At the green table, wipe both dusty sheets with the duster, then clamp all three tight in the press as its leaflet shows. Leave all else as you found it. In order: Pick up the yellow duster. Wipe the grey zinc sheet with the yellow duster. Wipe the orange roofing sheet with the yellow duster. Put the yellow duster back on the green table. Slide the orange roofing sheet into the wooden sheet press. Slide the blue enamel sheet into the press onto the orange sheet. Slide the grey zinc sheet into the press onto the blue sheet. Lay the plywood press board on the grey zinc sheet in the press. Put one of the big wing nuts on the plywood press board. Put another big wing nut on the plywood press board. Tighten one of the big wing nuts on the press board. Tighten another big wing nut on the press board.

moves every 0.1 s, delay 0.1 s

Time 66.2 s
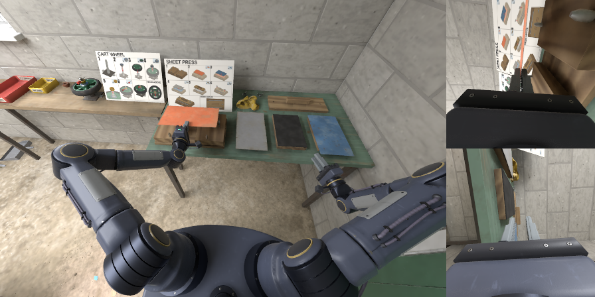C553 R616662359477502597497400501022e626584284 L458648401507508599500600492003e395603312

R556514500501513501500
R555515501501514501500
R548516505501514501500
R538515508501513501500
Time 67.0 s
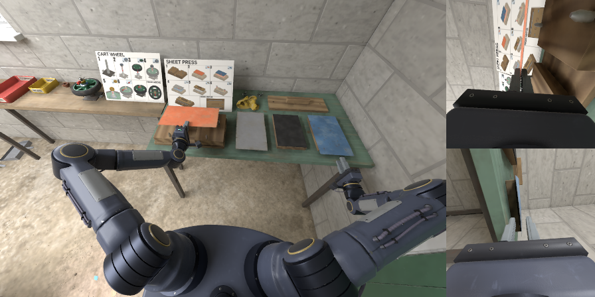C553 R651673361507500600500400500022e632599281 L458648401507508599500600492003e394603311

hold
hold
R498499500
L499498499
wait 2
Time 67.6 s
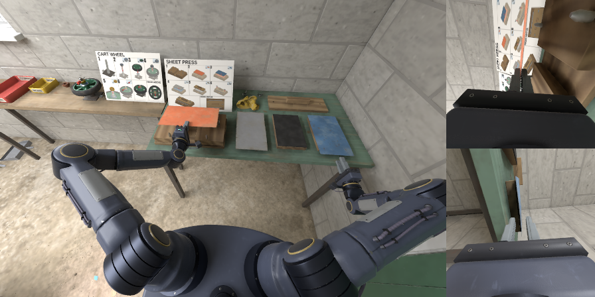C553 R650673362508500600500400500022e632598282 L458648401507508599500600492003e394603311

hold
R500499510 L498511499
R501499522 L498523498
R501499529 L498530498
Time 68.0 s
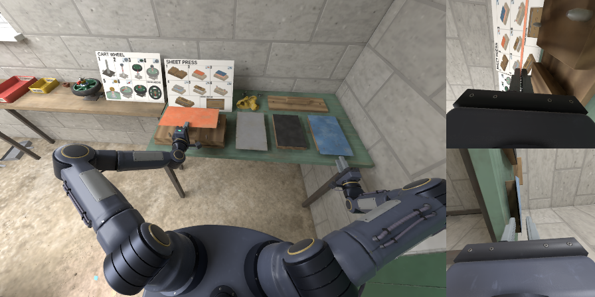C553 R650673365508500600500400500022e631599282 L457651401507508599499600492003e394604312

R502499528 L499528499
R502499522 L499522499
R501498516500500500478 L500515498
R501498508 L500507498
